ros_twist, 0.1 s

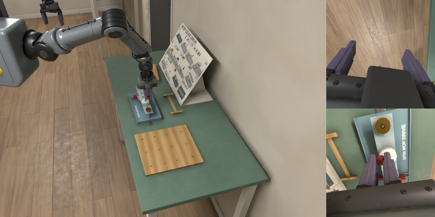R 226 -633 127, 0 -1 -100, -45 89 -1, 16. L 530 20 372, 0 0 -100, 0 -100 0, 94. Base. Camera -937 -936 1067, 75 14 -65, 18 -98 0

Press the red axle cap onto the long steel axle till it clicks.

right_twist: {linear: {x: 0.009, y: 0.051, z: -0.022}, angular: {x: 0.00, y: 0.00, z: 0.00}}
right_gripper: {position: 0.000}
left_twist: {linear: {x: 0.000, y: 0.000, z: 0.000}, angular: {x: 0.00, y: 0.00, z: 0.00}}
left_gripper: {position: 0.094}
cmd_vel: {linear: {x: 0.000, y: 0.000}, angular: {z: 0.00}}
